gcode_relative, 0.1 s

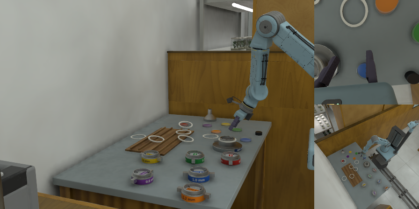R 517 -131 67, 50 1 -86, -6 -100 -5, 64. Base. Camera 182 1540 505, 40 -90 -19, -91 -40 -2

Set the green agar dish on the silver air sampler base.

G91 G1 X0.9 Y-23.2 Z-3.6 A-0.5 B-0.5 C-2.6 S63.9
